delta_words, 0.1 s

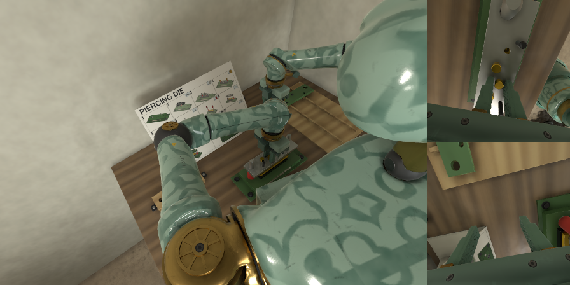R 159 664 669, 0 100 0, 57 0 -82, 68. L 117 675 440, 1 100 -2, 57 -2 -82, 18. Base. Camera 779, -9 79 61, 99 12 0

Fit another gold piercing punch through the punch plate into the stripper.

R right 0 L right 0 tipaway 0 open 10 B500500500
